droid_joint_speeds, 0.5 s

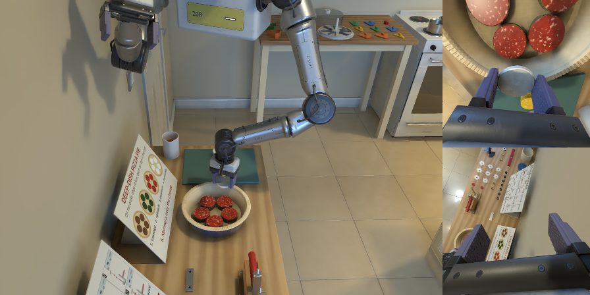R joints 63 -11 -22 95 16 -110 -18, 609 22 727, 64 31 -70, 69 -63 35, 94. L joints 22 31 -76 95 30 -72 67, 307 133 99, 0 0 -100, 1 -100 0, 54. Torso joints 748. Base. Camera 1296 525 1044, -74 -30 -60, -39 92 1

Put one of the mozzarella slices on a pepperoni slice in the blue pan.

[0.00, 0.00, 0.00, 0.00, 0.00, 0.00, 0.00, 0.00, 0.10, 0.00, 0.00, -0.18, 0.13, 0.10, -0.31, 0.44, 0.000, 0.000, 0.000, 0.000]
